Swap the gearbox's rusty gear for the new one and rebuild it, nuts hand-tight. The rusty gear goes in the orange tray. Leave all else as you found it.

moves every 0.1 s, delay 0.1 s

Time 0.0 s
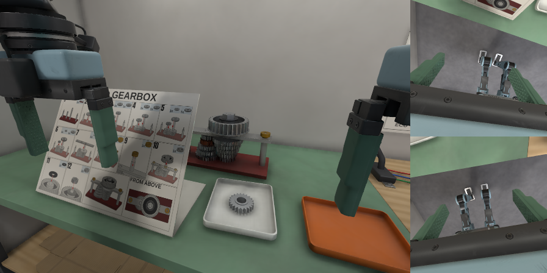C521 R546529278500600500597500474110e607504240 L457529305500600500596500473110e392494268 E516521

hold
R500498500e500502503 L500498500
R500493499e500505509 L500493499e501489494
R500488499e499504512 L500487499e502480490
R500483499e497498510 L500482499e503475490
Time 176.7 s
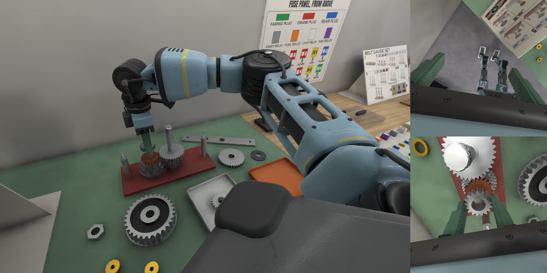C535 R454589361499600501541501409041e531533351 L399525221500600500559500581110e424482149 E446536

R465487477
R458495472e458492486
R458503472e459498485
R462509475e463503485
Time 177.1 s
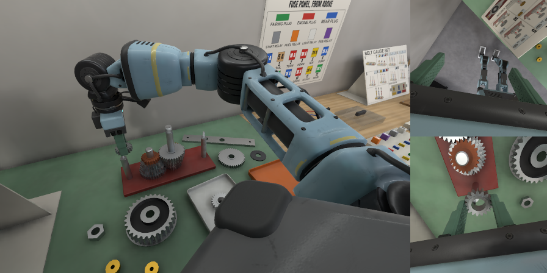C535 R436586349500600501541500409041e515530346 L399525221500600500559500581110e425482150 E446536

R470524479
R475533484
R481546487
R482546489501500500500
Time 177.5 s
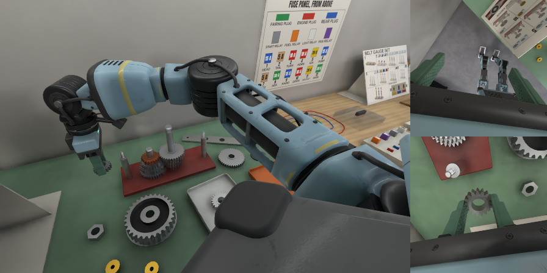C535 R425603342500600501540501409041e503537341 L399525221500600500559500581110e425482150 E446536

R484547490
R487545492
R493533495
R499518499
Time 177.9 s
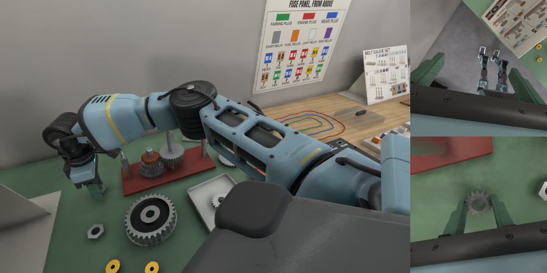C535 R420619339500600501541501409041e496548336 L399525221500600500559500581110e425482149 E446536

R501507500
hold
hold
hold
R500500500
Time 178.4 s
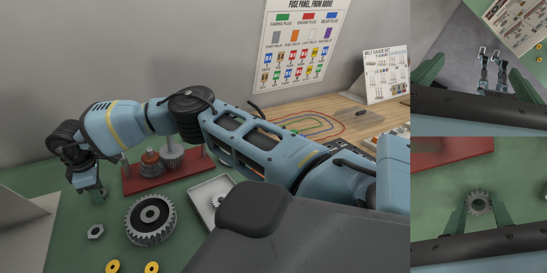C535 R420620339500600501540501409041e496548336 L399525221500600500559500581110e425482150 E446536

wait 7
R500500500500500500516
hold
hold
hold
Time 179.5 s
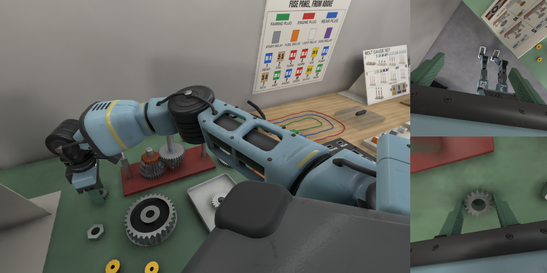C535 R420620339500600501540501409057e496548336 L399525221500600500559500581110e425482150 E446536

hold
hold
R500492500
R501482501500500500514
R505471504
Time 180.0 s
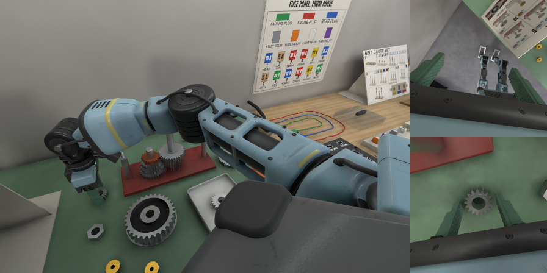C535 R421615339500600501541501409065e497546337 L399525221500600500559500581110e425482150 E446536

R511464507
R516460510
R519460513
R521460514
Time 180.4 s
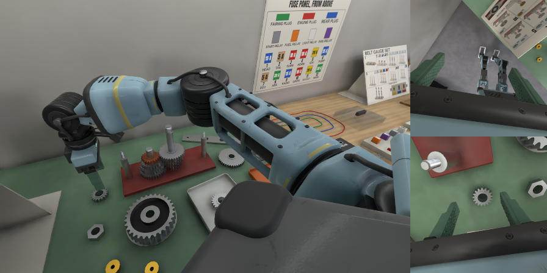C535 R427599343500600502541502409071e504538342 L399525221500600500559500581110e425482150 E446536

R522463514
R526473517
R530484520
R534495523
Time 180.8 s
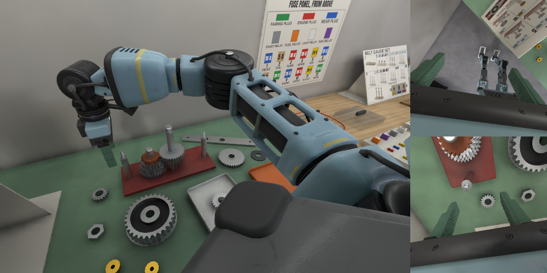C535 R438587351500600502541502409071e516532347 L399525221500600500559500581110e425482150 E446536

R536501525e535500512
R538507526e535502511
R535509523e532505509
R521506514e520502504
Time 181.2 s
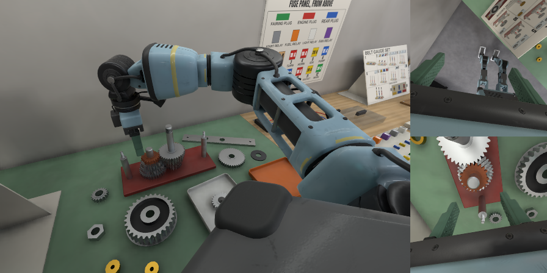C535 R454589362500600501541501409071e531533351 L399524221500600500559500581110e425482149 E446536

R507501505e505499501
hold
R500504499499500499500
hold
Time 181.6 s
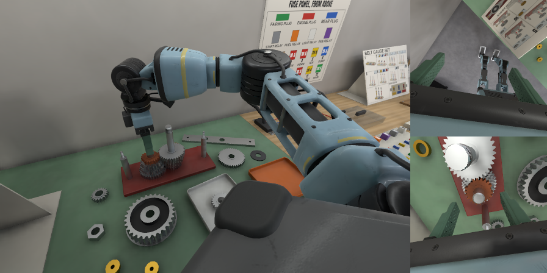C535 R456590363500600501541501409071e533533352 L399525221500600500559500581110e425482150 E446536

R501503500
R501518500
R501532499
R501533499
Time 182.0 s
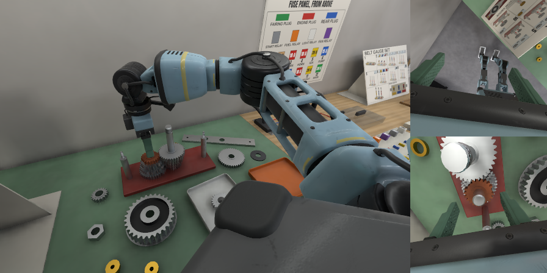C535 R456597363500600501541501409071e533537352 L399525221500600500559500581110e425482150 E446536

R500523500
R500512500
hold
hold
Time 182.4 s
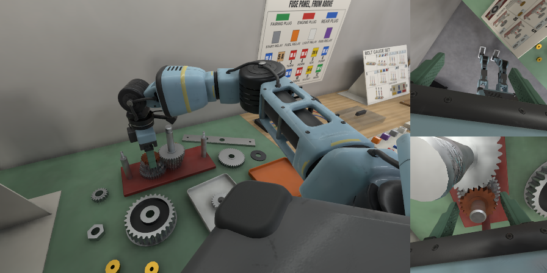C535 R456604363500600501541501409071e532539353 L399525221500600500559500581110e425482150 E446536

R499500500500500500460
R499500500500500500460
R500500500500500500460
R500500500500500500460
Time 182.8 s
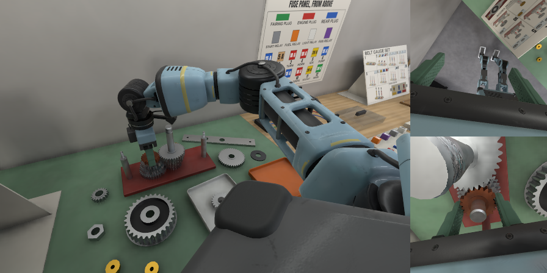C535 R456604363500600501541501409054e532539353 L399525221500600500559500581110e425482150 E446536

R500500500500500500490
R500500500500500500490
R500500500500500500490
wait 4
R500487500
R500475500
R500469499
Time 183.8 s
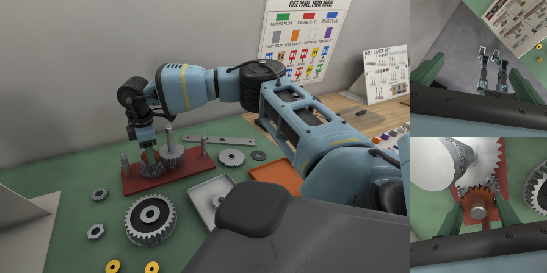C536 R456598363500600501541501409054e533537352 L399525221500600500559500581110e425482149 E446536

R501468499
R506461499500498500500
R512455498500497500500e513481499
R521459497500495500500e519483499
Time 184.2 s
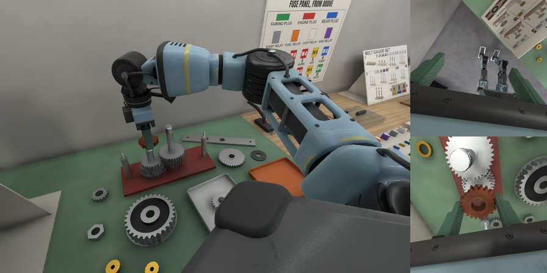C535 R460580362499600501544501410054e536531352 L399525222500600500559500581110e425482150 E446536

R530467496500493500500e530488500
R542483495500491500500
R551493494500489500500
R550503494499488499500
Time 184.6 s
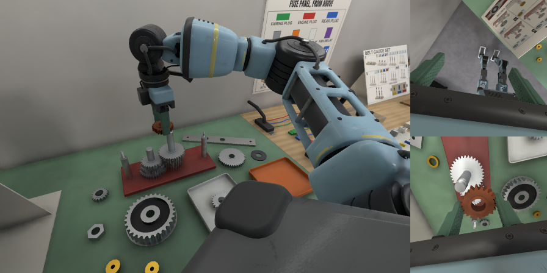C535 R476573360499600502555502416054e553529352 L399525221500600500559500581110e425482149 E446536

R544508495499488499500
R545515495500489499500
R549520494500489500500
R551520494500489500500
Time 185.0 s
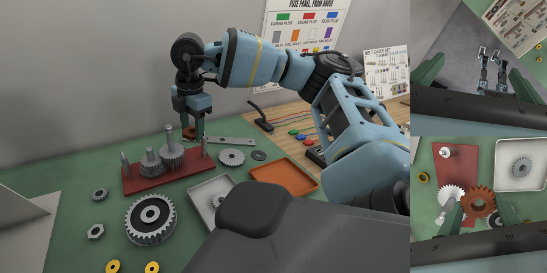C535 R497579358499600502569502427054e574537350 L399525221500600500559500581110e425482149 E446536

R549519494499488499500
R548519494499488499500
R548519494500489500500
R548519494500489500500
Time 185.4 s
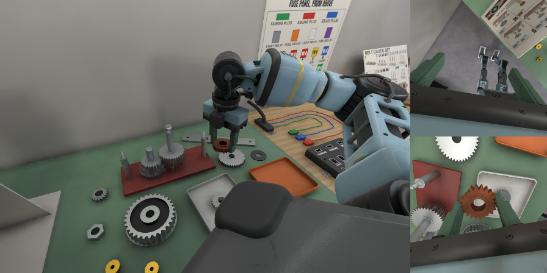C535 R518588356499600501580501440054e594547341 L399525221500600500559500581110e425482149 E446536

R548519494500489499500e538523468
R548519494500489499500
R547519494500489500500
R548519494500489499500
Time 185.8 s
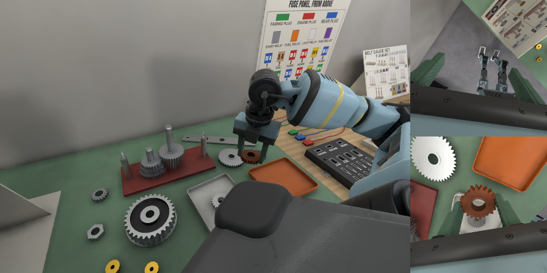C535 R539597354499600501589501455054e611557325 L399525221500600500559500581110e425482149 E446536

R548518494500489499500
R548519494500488499500
R544517494500489500500
R528510497500494500500
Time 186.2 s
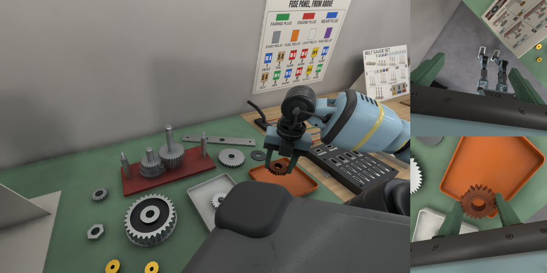C535 R560605352499600501596501471054e622561306 L399525221500600500559500581110e425482149 E446536

hold
R500499500
hold
R499503500
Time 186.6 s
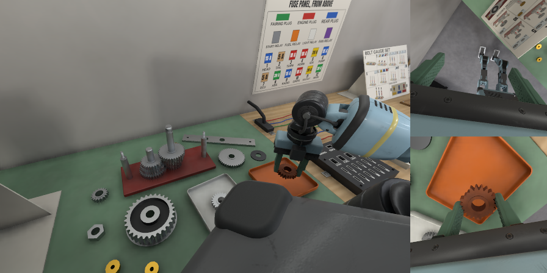C536 R563606351500600501596501472054e624561303 L399525221500600500559500581110e425482149 E446536

R499522500
R500538499
R500533499e499503499
R500518500500499500500
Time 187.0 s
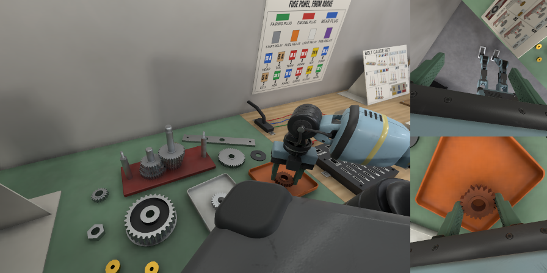C535 R562619351500600501596501473054e624561303 L399525221500600500559500581110e425482149 E446536

R500506500
R500501500500500500500
hold
hold
R500501500500500500515
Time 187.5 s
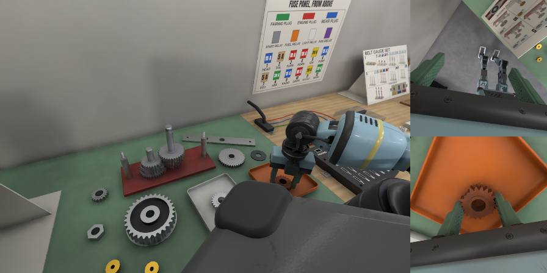C535 R562620352500600501596501473054e624561303 L399525221500600500559500581110e425482150 E446536

hold
hold
hold
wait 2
R500490500
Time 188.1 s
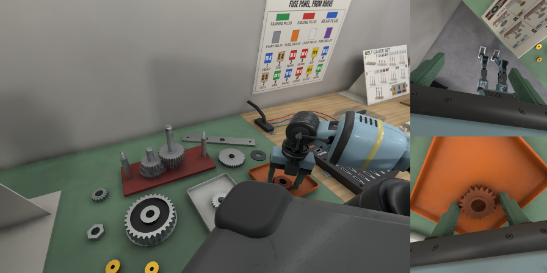C535 R562620352500600501596501473069e624561303 L399525221500600500559500581110e425482150 E446536

R498481499500501500503
R490479496500506500500e497501506
R479483493500511500500
R468489489500516500500
